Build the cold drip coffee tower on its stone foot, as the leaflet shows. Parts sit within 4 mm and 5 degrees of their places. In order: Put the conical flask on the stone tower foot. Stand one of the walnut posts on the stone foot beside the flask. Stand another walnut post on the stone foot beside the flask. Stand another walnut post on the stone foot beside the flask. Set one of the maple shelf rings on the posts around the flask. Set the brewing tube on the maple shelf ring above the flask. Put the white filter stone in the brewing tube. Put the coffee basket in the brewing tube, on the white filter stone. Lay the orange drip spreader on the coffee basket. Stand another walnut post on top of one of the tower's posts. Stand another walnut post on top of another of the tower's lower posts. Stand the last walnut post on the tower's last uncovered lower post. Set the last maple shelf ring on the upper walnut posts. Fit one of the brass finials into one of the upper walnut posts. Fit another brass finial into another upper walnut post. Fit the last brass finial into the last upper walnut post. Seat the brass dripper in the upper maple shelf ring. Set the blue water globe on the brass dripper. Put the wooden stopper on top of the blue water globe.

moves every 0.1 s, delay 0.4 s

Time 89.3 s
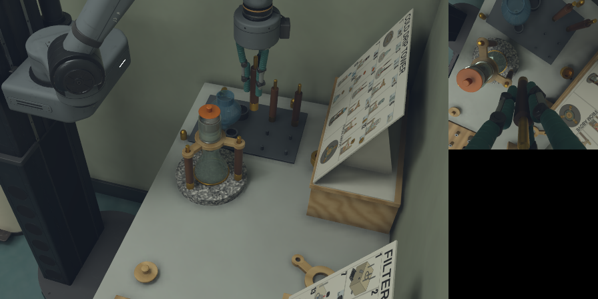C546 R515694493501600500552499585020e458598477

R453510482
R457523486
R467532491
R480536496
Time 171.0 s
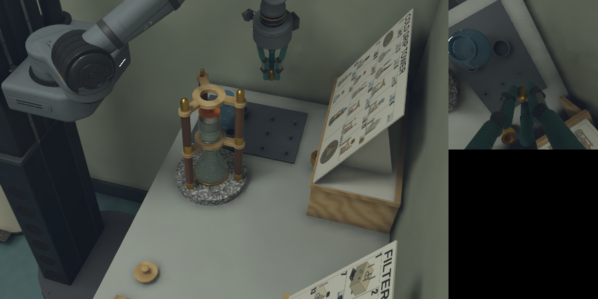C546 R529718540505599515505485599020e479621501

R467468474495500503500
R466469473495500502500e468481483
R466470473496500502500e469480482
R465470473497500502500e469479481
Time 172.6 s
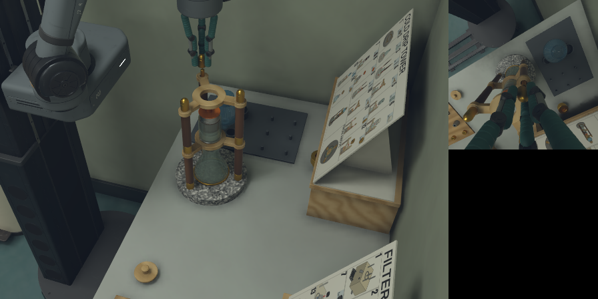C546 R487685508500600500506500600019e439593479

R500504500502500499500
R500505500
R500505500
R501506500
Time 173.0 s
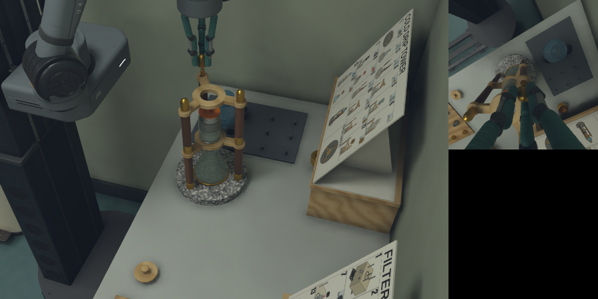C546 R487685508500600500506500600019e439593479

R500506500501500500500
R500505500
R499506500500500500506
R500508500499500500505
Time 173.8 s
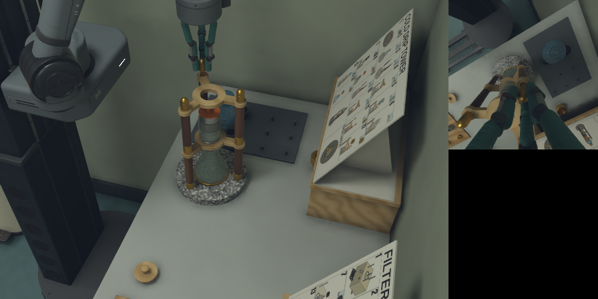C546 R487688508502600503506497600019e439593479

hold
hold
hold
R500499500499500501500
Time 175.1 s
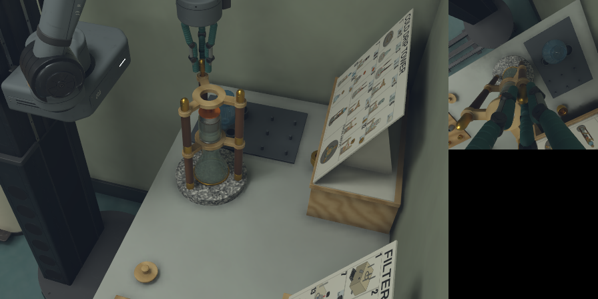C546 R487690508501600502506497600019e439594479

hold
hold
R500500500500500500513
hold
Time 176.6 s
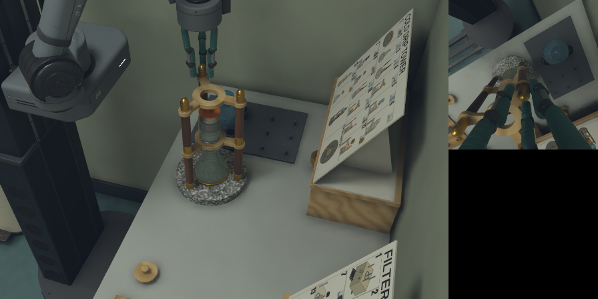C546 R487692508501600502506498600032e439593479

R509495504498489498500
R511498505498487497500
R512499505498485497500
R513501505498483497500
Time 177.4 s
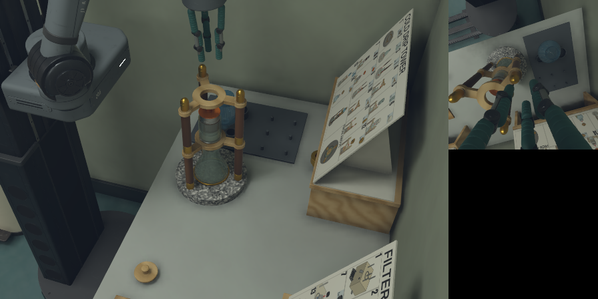C546 R493681510506600500479501598032e441592480

R514505504496483496500
R515506504496483496500
R515507504496482496500
R514508503496482497500
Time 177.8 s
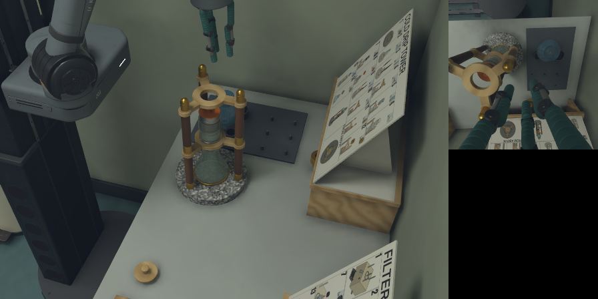C546 R499683512512599498453507588032e444593482

R514508503495483497500
R515508503495483497500
R515509502495482497500
R515510502495482497500
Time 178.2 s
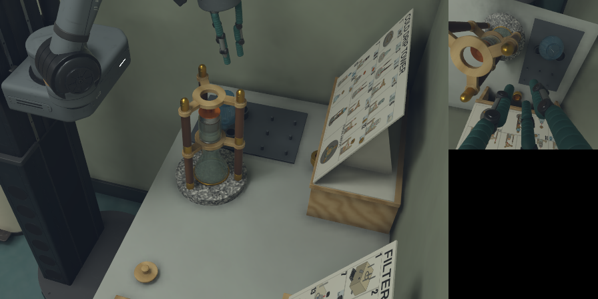C546 R506685514518598496432515572032e447594485

R514510502494483496500
R514511501494483496500
R514512501494483497500
R515513500494483498500e507510505
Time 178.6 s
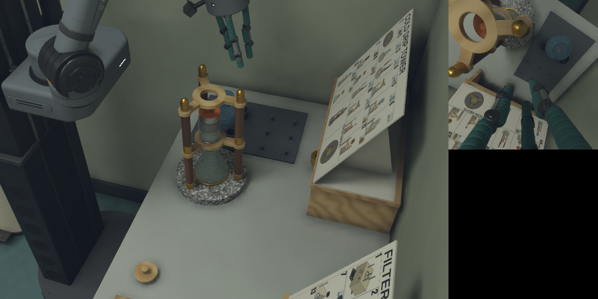C546 R513690515524597494415524547032e451596488

R516514500494483498500e508510505
R515514499493483497500
R515515499493483497500
R515517499493483497500
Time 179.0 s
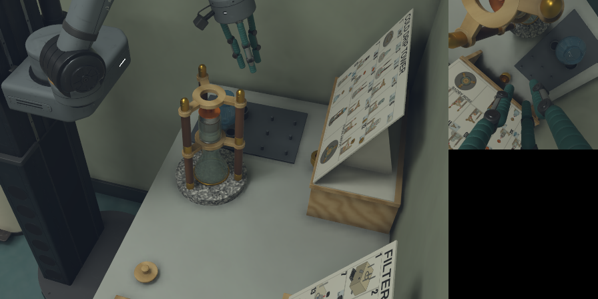C546 R518694516529595492408530525032e454599490

R516519498493484498500
R516520496492484498500
R517521496492484497500
R517523495492484498500
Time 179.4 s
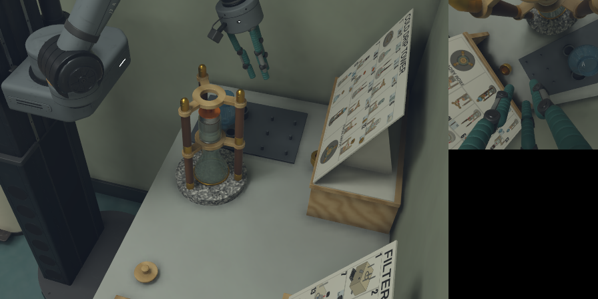C546 R525701515534593490406534497032e459603493

R517526494492484498500
R519530493491483498500
R521534491491484498500
R523539489492485498500
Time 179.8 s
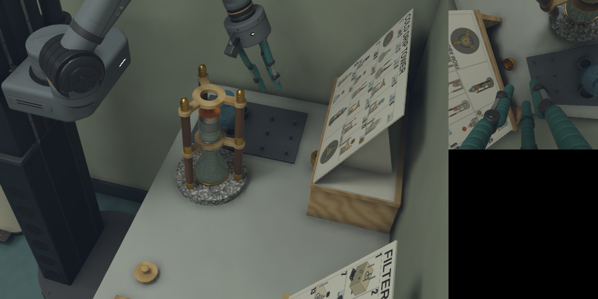C546 R532710514540591488411535470032e465608496

R525544487492486498500
R525547486493489498500
R525547487495492498500
R523543490497494498500
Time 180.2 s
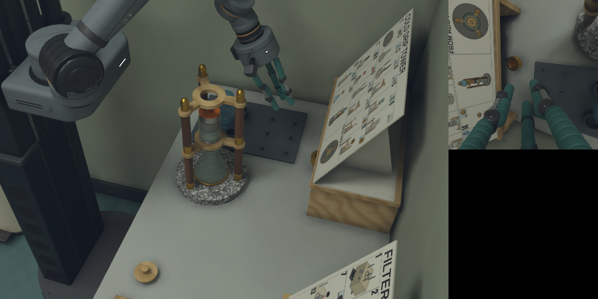C546 R541724510544589487422530445032e474619498

R520537492
R514524495500499499500
R507511497
R503502499
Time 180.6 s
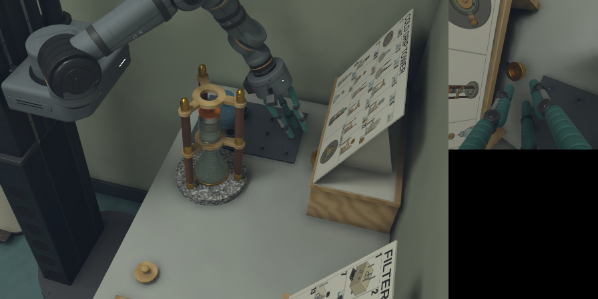C546 R551745505547587485432525431032e483637498

hold
hold
hold
R505510499
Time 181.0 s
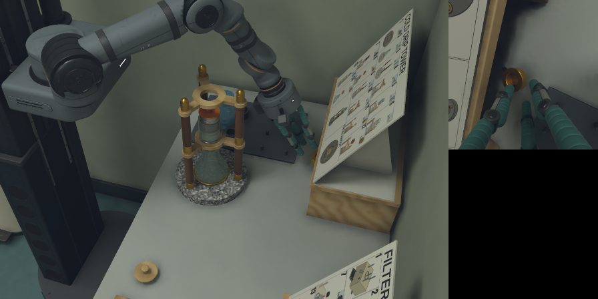C546 R556754503548587486434525430032e486644498

R511520497
R513522497
R511517497
R505509499
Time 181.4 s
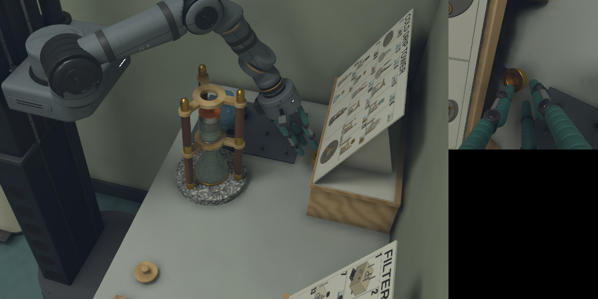C546 R557754503548586486434526430032e487646498

hold
hold
hold
R500500500500500500478
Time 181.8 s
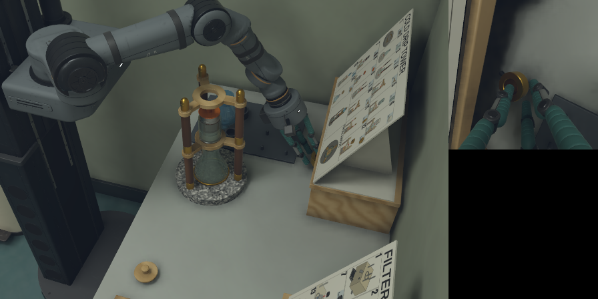C546 R561762501548587486433525430032e491653498

hold
R500500500
hold
hold
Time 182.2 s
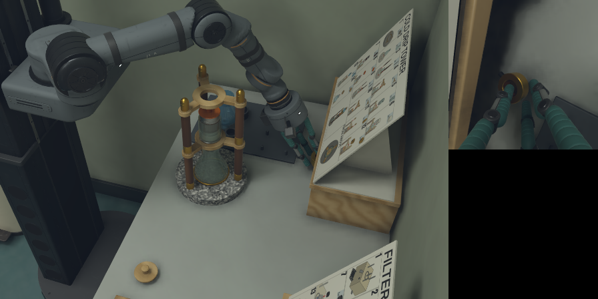C546 R561762501548586486434525430030e491653497

hold
hold
hold
R500498500
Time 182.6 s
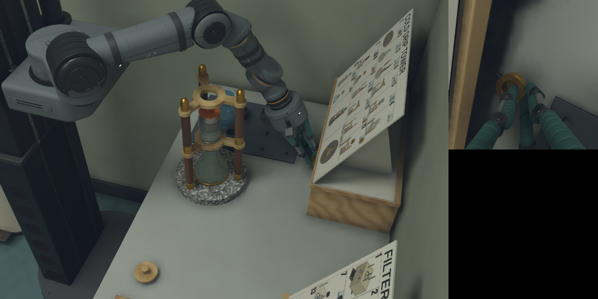C546 R561763501548586486434525430018e491653497

R497492501
R492485504501502500500
R486483508503506500500
R483485510504508500500e487486503
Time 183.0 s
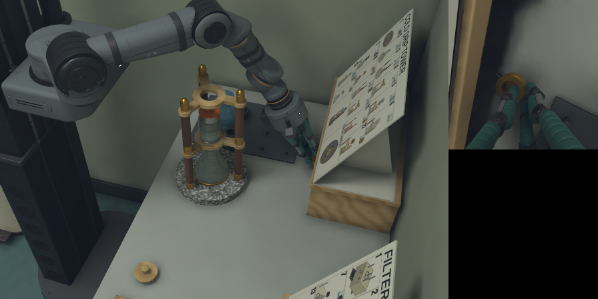C546 R561762501548587486434525430017e491653497

R487490508503505500500e488491502
R494494504
hold
R500500500
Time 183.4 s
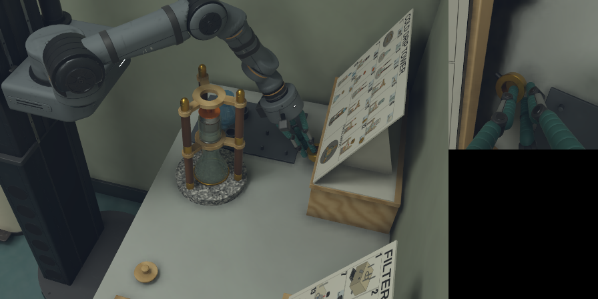C546 R556756504547587486429528436017e487647499

hold
hold
R497495502503505500500
R495490504505509501500
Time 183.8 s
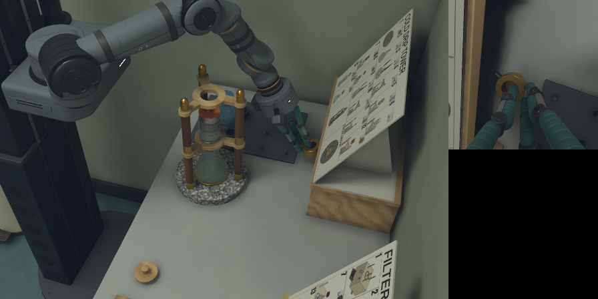C546 R555755505547587486428529437017e485646499

R492486506505510502500
R491484506505510502500
R492485506505510501500
R492486504505510501500
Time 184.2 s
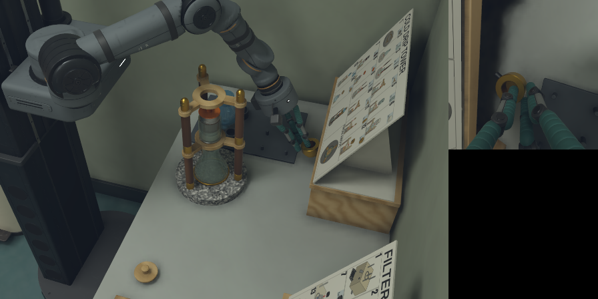C546 R553753506546588486424531443017e485643499

R492485504505510502500
R491485504506511502500
R491484505506512502500
R491483504505513502500
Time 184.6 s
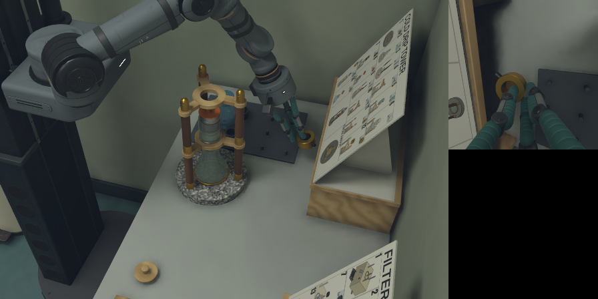C546 R550747509542590487416533458017e484636500

R491484503505512502500
R492485503505511502500
R492486501504511502500
R493486501504511502500
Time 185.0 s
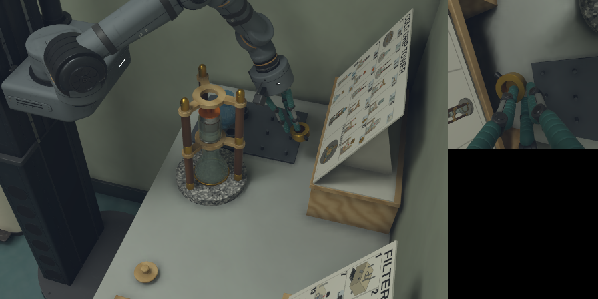C546 R546740510537592487409533477017e482629500

R493486501504511502500
R492485502504511502500
R490484501504513502500
R490483500505514502500
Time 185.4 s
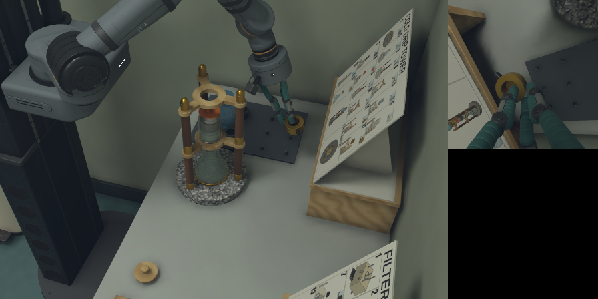C546 R542733511531594488405531497017e481624500

R490482500505515502500
R489481499505516503500
R489480499504517503500
R489480498504517503500
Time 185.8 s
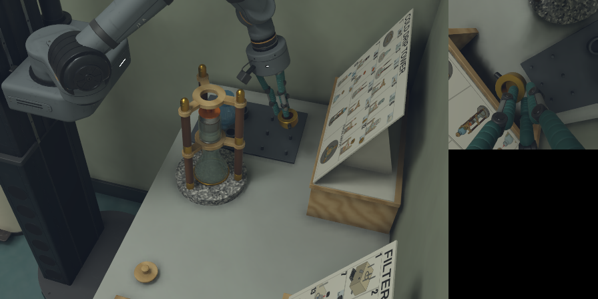C546 R538727512527596489405528515017e478618498

R489480498504517503500
R488481498504517503500e493493494
R488481497504517503500
R488481497503517503500
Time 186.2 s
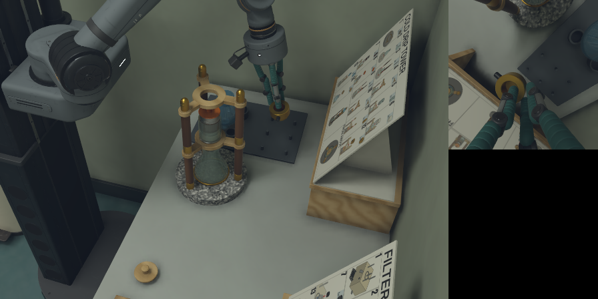C546 R534718511521597490411523540017e475613496

R489481496503518504500
R489481497502518504500
R489481497502517504500
R488481497502517503500
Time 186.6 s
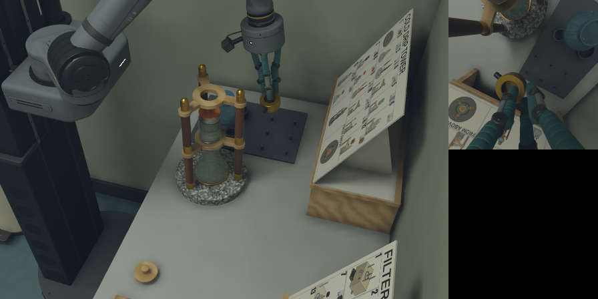C546 R528710510514599491424516563017e472609493

R488482496502517503500
R488482495501517504500
R489482496501517504500
R489483496500517504500
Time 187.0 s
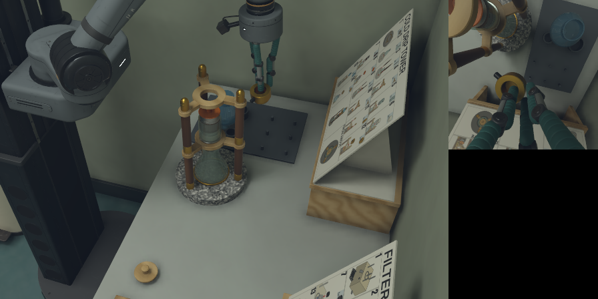C546 R523701509506600493445509583017e470605491

R490485495500515503500
R491487496500513503500
R491489496500511503500
R492490496500510503500
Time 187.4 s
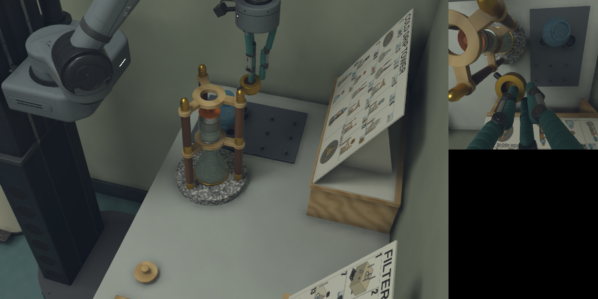C546 R519694507499600494465506594017e468602489

R492490496500510502500
R492490495499511502500
R491490494499511503500
R492491495499511503500
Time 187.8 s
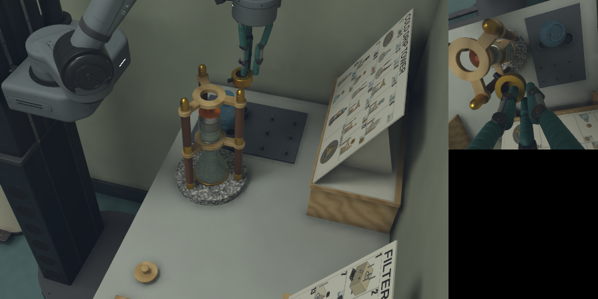C546 R514689505494600495484504599017e466600487

R492492495499510503500
R492492495499510503500
R491492494500510502492
R491493493499510502500
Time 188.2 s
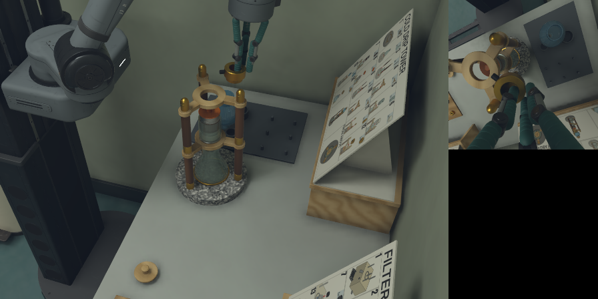C546 R511685503490599495499504600016e465599485

R490494492499510503500
R490495491499510503500
R490497490498511503500
R489498489498511503500
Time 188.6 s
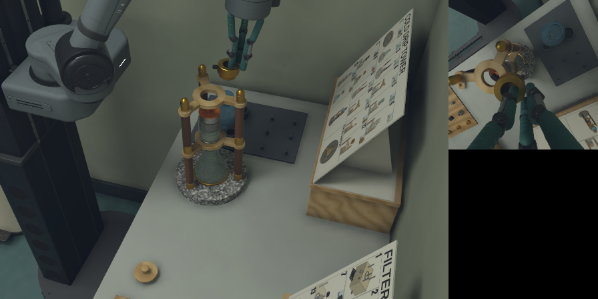C546 R508682500486599496514505599016e463597483

R488499488498511503500
R488501486498512503500
R489502486498511503500
R491502488499509503500
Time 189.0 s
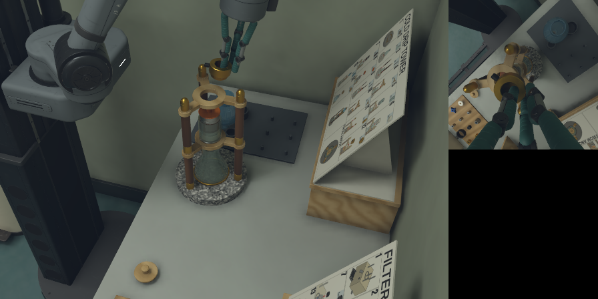C546 R503680496482598497529508595015e461596481

R495504493499505502500
R498506498
R499505501
hold
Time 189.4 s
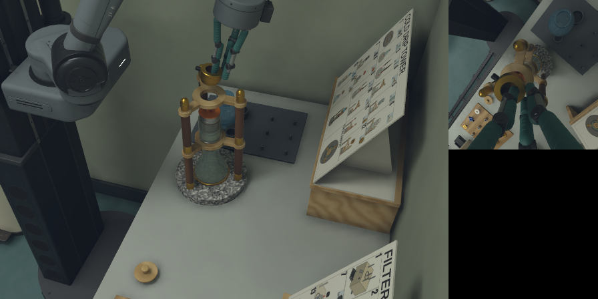C546 R498681490477597498544512589015e459596478

hold
hold
R500500500501500496500
R500500500502499492500
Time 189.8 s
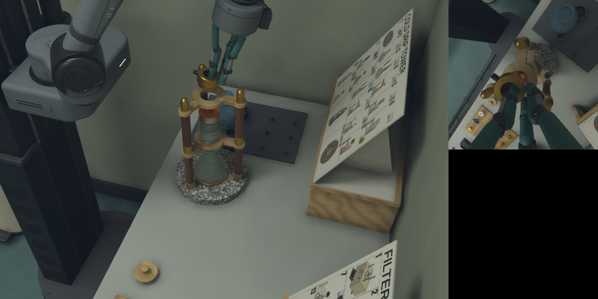C546 R498683490477597498545513589015e460596478

R498500500503497489500
R498499501503497488500
R499500501502498490500
R500500500501499493500
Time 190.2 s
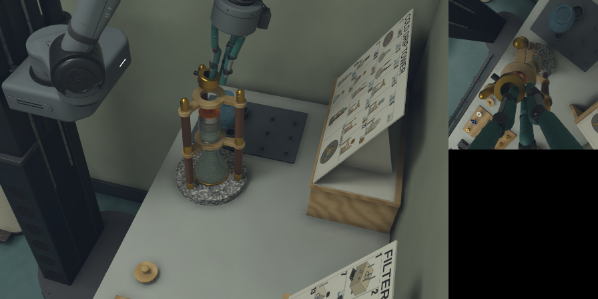C546 R498684490485599499544508589015e456595476

R500500500501499497500
R500499500
hold
hold
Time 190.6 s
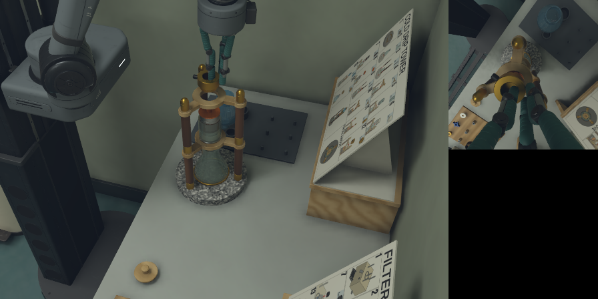C546 R497684490498600501542500591015e445592473

R500500500
R500502500499500499500
R500504500
R499505500
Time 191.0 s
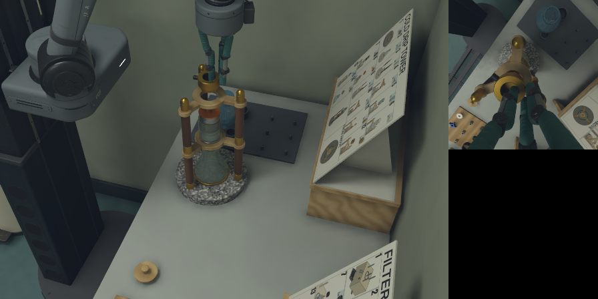C546 R497684490498600502542499591015e445592473

R500505500
R500505500500501500500
R500505500
R499505500e500505499
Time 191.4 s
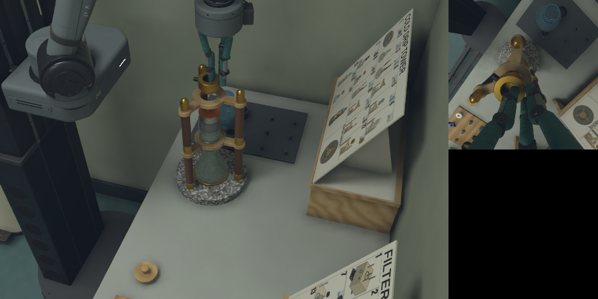C546 R497686490499600501542500591015e445592473

R499505500
R499505500
R500505500
R501506500
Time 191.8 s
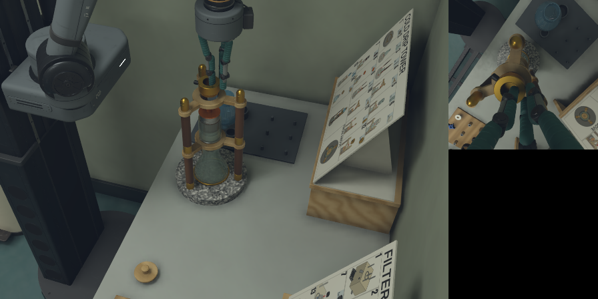C546 R498688490499600501542500591015e445593474

R500505500
R499504500
hold
R500500500
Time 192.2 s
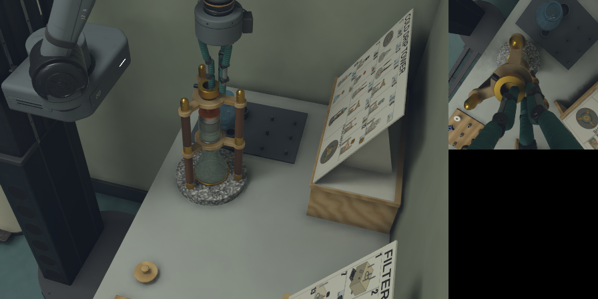C546 R498691490499600501542500591015e446594474

hold
hold
R500500500500500500514
hold
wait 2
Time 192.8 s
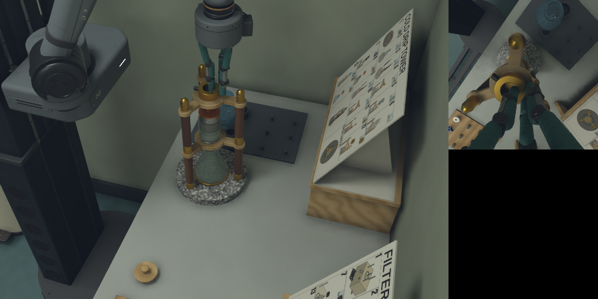C546 R497692490499600501542500591015e446594474

hold
hold
hold
hold
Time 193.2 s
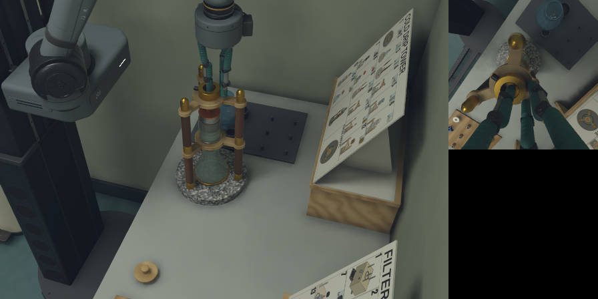C546 R497692490499600501542500591030e446594474

R500487500500500500537
R500475503
R501470514
R502473527
R504483540
R504494548
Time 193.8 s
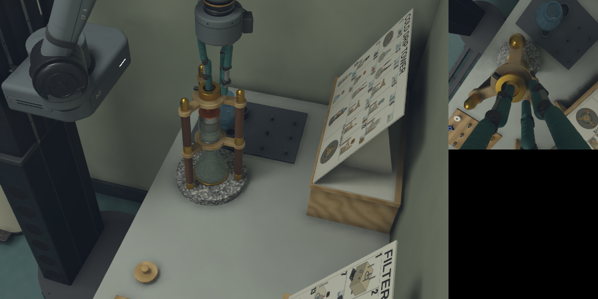C546 R497685491500600501543499590039e444593473

R504506550
R503515548
R503523545
R503530541500499500500
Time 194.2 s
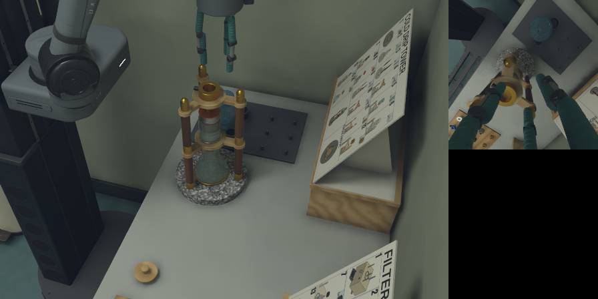C546 R499679506500600501543500590067e447592480

R503536535
R502540530
R502544524501500499500e513520521
R502547519e512523519
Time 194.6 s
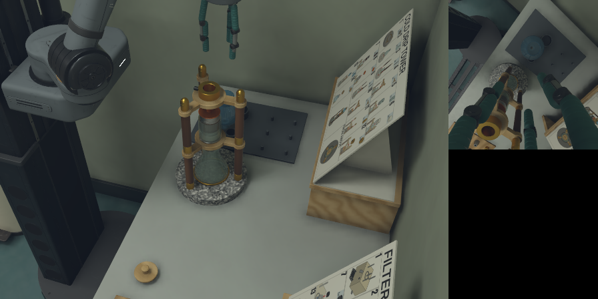C546 R500690527498600499542501591067e456597492

R501549513e512524517
R501549509501500499500e511524515
R501545505
R501538503
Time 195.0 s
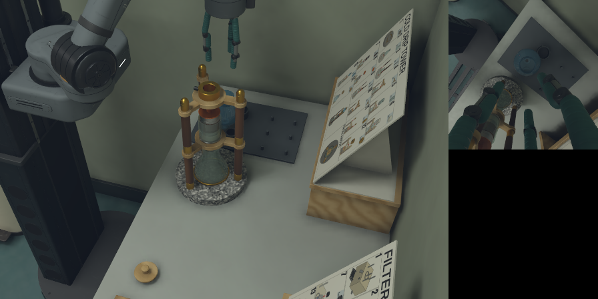C546 R501707536499600499542502591067e463605502

R500525501
R500512499
R500504499
hold
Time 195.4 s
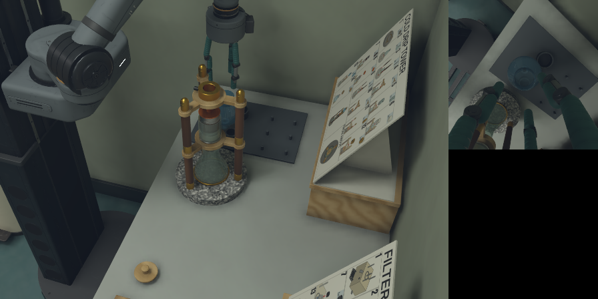C546 R501726540499600499542501591067e468615509

hold
hold
R501507500
R501515500
